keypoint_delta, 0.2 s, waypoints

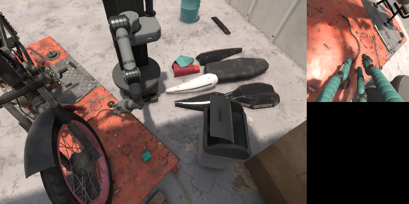R -354 1100 707, -74 62 27, -58 -79 22, 36. Base. Camera 1143, -3 82 57, 100 4 0

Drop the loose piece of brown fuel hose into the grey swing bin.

R497504498501500500501500500 B500500500
